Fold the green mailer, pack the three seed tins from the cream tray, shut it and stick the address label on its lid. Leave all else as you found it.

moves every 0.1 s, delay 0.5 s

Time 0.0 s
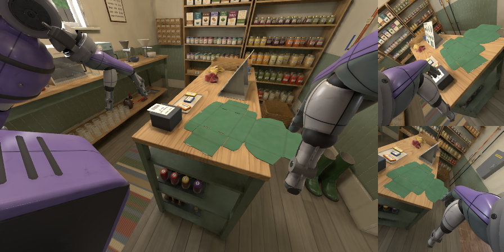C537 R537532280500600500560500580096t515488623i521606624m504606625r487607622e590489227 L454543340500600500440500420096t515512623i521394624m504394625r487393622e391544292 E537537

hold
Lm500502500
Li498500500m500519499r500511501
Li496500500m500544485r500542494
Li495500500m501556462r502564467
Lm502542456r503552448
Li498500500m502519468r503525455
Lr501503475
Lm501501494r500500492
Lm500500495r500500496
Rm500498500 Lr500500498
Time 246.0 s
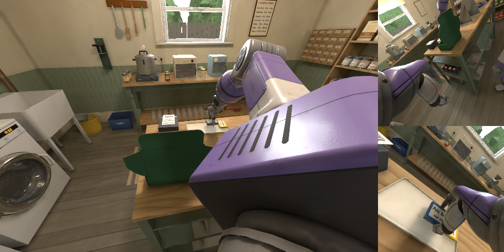C536 R535610419508600502483500599030t515515624i515576625m506544565r490542557e545513339 L381589240510599505456508410022t515479624i515427625m507457574r490460566e407566165 E446536

R478498467499467500500e545533487
R477499466499466500500e533531490
R476497466499466501500e522525493
R477498465499466501500
R478499465499467500500
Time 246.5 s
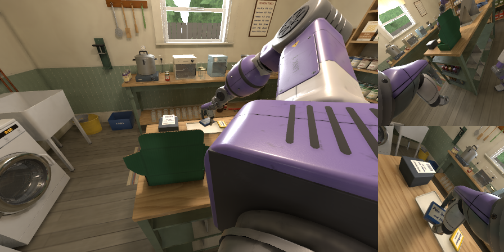C536 R524599399507600506438500579030t515515624i515577625m506545562r490543556e564503329 L381589240510599505456508410022t515479624i515427625m507457574r490460566e407566165 E446536

R476498462499469500500
R471499454499472500500
R469503450500479500500
R468511450500487501500
R474526460499493501500
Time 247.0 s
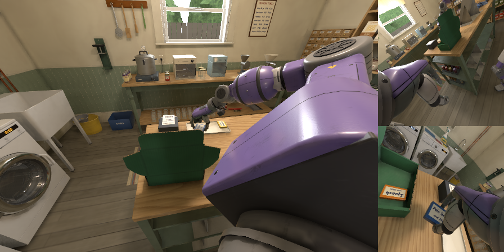C536 R512598380503600509404500527030t515515624i515577625m506545562r490543556e580517324 L381589240510599505456508410022t515479624i515427625m507457574r490460566e407567165 E446536

R486545478499496500500
R495548492
R499530498
R500514499
R500509500
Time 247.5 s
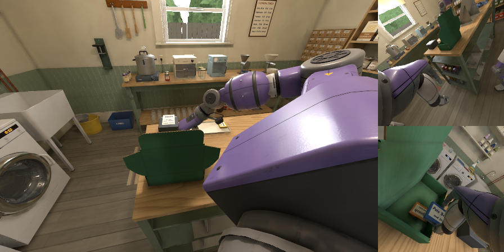C536 R497600356499600509401500483030t515515624i515577625m506545562r490543556e579521326 L381589240510599505456508410022t515479624i515427625m507457574r490460566e407566165 E446536

R500507500
hold
hold
R500500500
hold
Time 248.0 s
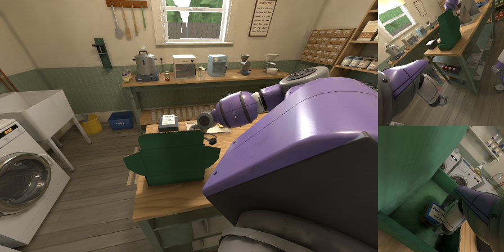C536 R493618350498600508402500480030t515515624i515577625m506545562r490543556e575530331 L381589240510599505456508410022t515479624i515427625m507457574r490460566e407566165 E446536

Rt501510499i501490499
Rt500501500i500499500
Rt500499500i500501500
Rt500498500i500501500
Rt500498500i500502500
Rt500498500i500502500
Rt500493500i500508500m500499504r500499503
Rt500488500i500513500m500499506r500497506
Rt500488500i500513500r500498508
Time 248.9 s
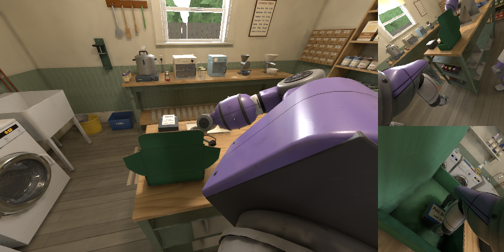C536 R493620350499600508402500480032t515514624i514578625m506545562r490543556e574532331 L381589240510599505456508410022t515479624i515427625m507457574r490460566e407566165 E446536

Rm500500506r500498506
Rm500500506r500500504
Ri501501500r500500503
Rm500500503
hold
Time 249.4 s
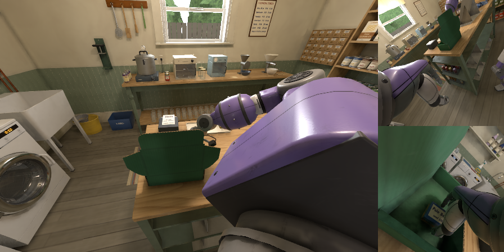C536 R493620350498600508402500480043t515507624i514586626m506544566r490542558e574532331 L381589240510599505456508410022t515479624i515427625m507457574r490460566e407566165 E446536

R500488500
R500464500
R506449506500501500500
R516453517500504500500
R526466530500508500500
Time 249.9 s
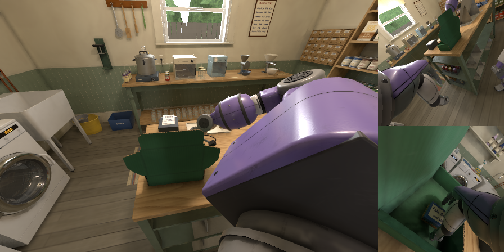C536 R493620350498600508402500480055t515499624i515594626m506544573r490540566e574532331 L381589240510599505456508410022t515479624i515427625m507457574r490460566e407566165 E446536

R534485540499513500500
R537498544499519500500
R537502543500526500500
R535502540501530500500
R534502539501532500500
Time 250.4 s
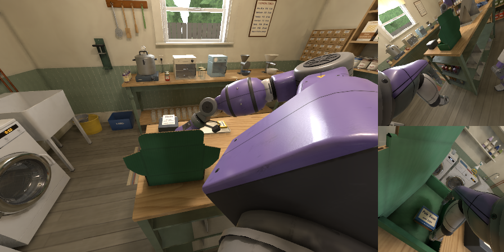C536 R497600355499600509401500484055t515499624i515595626m506544574r490540566e580519325 L381589240510599505456508410022t515479624i515427625m507457574r490460566e407566165 E446536

R532502537500532499500
R532502538500533499500e485481505
R531502538501532500500e479480508
R531502538501532500500
R532502538501531499500
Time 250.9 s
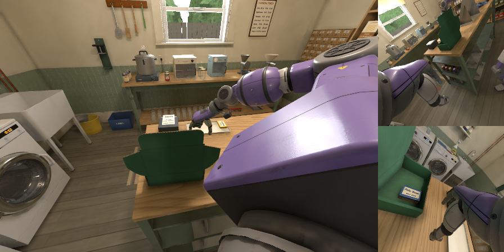C536 R515598376502600508403500523055t515499624i515595626m506544574r490540566e583515322 L381589240510599505456508410022t515479624i515427625m507457574r490460566e407566165 E446536

R534503540501531499500
R534505541501529500500
R536509543501527500500
R533516540500522500500
R523526529500513499500
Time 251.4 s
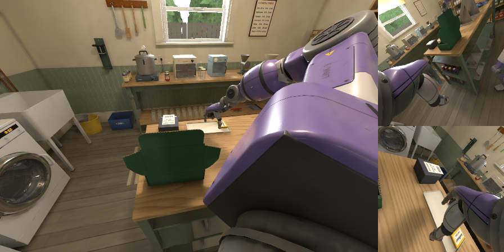C536 R533599397506600505434500575055t515499624i515595626m506544574r490540566e574506325 L381589240510599505456508410022t515479624i515427625m507457574r490460566e407566165 E446536

R516534519501508499500
R512527511501506499500e502533507
R507513504e504516500
Re501503500
hold
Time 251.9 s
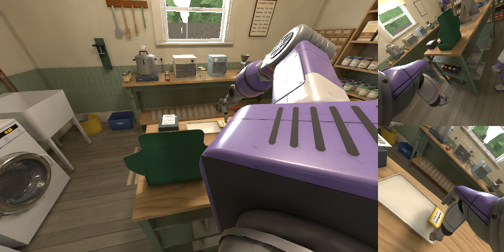C536 R552603419508600501480501598055t515499624i515595626m506544574r490540566e562513334 L381589240510599505456508410022t515479624i515427625m507457574r490460566e407566165 E446536

hold
hold
R498505506
R497509511
R499512512
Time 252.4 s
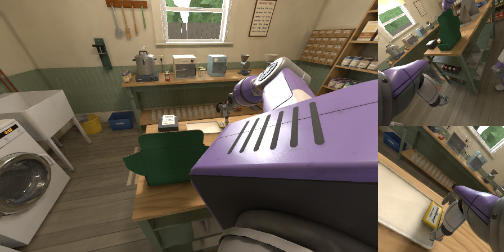C536 R557613425509600501489500599055t515499624i515595626m506544574r490540566e562526337 L381589240510599504456508410022t515479624i515427625m507457574r490460566e407567165 E446536

R499512508
R500512502
R500511501
R500510500
R501507497
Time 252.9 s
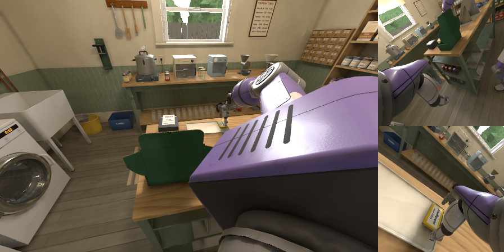C536 R556616428509600501489501599055t515499624i515595626m506544574r490540566e559533339 L381589240510599505456508410022t515479624i515427625m507457574r490460566e407566165 E446536

R501503493
R501501490
R501501489
R502503492i500498500
R501506496
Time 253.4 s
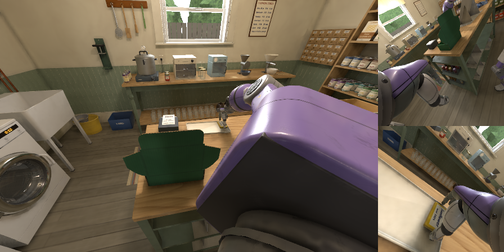C536 R556622429509600501489500599055t515499624i515595626m506544574r490540566e557537340 L381589240510599505456508410022t515479624i515427625m507457574r490460566e407566165 E446536

R501506498
Ri500496501
hold
R501505498498500500500i501495501
hold
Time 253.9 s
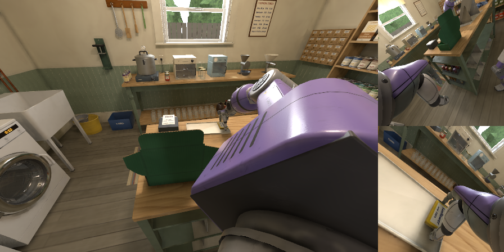C536 R557622425509600502488499599056t515499624i515597625m506544574r490540566e560534339 L381589240510599505456508410022t515479624i515427625m507457574r490460566e407566165 E446536

hold
Rt500502500
Rt500505500i501498501
hold
Rt500505500
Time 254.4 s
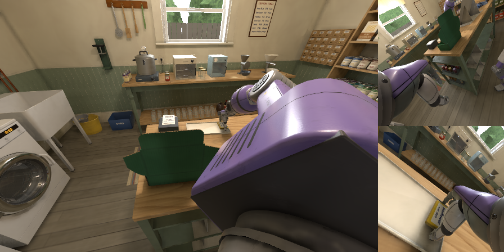C535 R557623426508600503488498599056t515499624i514596625m506544574r490540566e560534339 L381589240510599505456508410022t515479624i515427625m507457574r490460566e407567166 E446536

Rt500505500i501499500
Rt500505500
Rt500504500
Rt500504500
Rt500504500
Ri501492501
Rt501509500i502485502m500500498r500500497
Rt501516499i502478502m500500497
Rt501516499m500500497
Rt501516499i502478501m500500497r500500497
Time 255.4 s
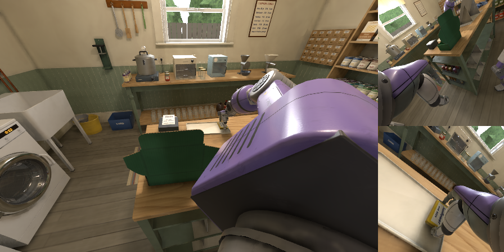C535 R557623426508600503488498599046t515509624i514597624m506544574r490540566e560534339 L381589240510599505456508410022t515479624i515427625m507457574r490460566e407566166 E446536

Rm500500497
Rm500500497r500500497
Rt500516498m500500497r500501497
hold
R501503497m500500497r500501497
R501501498
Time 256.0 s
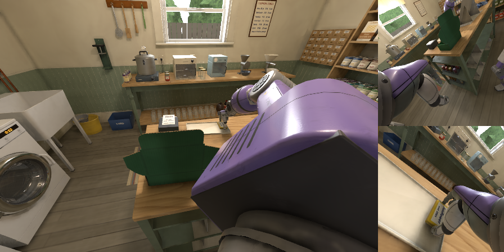C536 R557623426508600503488498599044t515511625i514595625m506544570r490540562e560534339 L381589240510599505456508410022t515479624i515427625m507457574r490460566e407566166 E446536

R500499499m500500497r500501498
R500498500
R500498498
R500499494m500501499r500501499
R500499492
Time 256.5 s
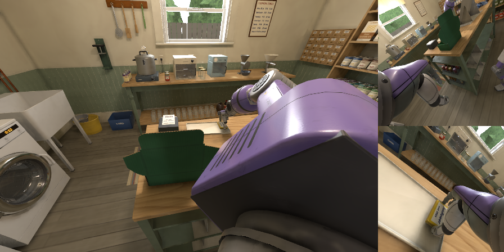C536 R557622426508600503488498599044t515511624i514595625m507544566r490542558e560534339 L381589240510599505456508410022t515479624i515427625m507457574r490460566e407566165 E446536

R501500492
R501502494
R500504498t502518498
R500505499
R501507499
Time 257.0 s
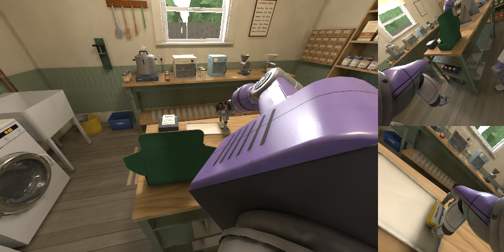C536 R557622424509600501488500599044t514510624i515594625m507545563r490543556e561533338 L381589240510599505456508410022t515479624i515427625m507457574r490460566e407566165 E446536

R501509499
R502510498
R502510498
hold
hold
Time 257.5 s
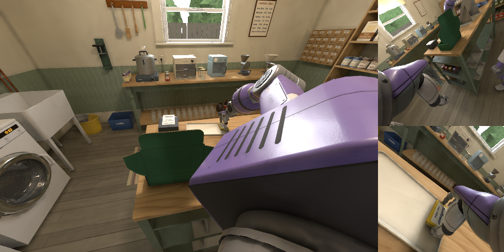C536 R557622423508600502488499599045t515509624i515594625m507545563r490543556e561531338 L381589240510599505456508410022t515479624i515427625m507457574r490460566e407566166 E446536

R501505498
R500501500
R499501504
R499502507
R499502508
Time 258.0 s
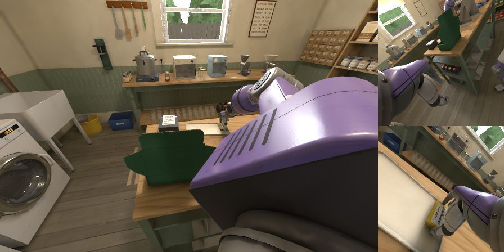C535 R557623424508600504488497599045t515508624i514592625m507545563r490543556e561532339 L381589240510599505456509410022t515479624i515427625m507457574r490460566e407567166 E446536

R499502508
R499502509
R499503508
R500503504
hold
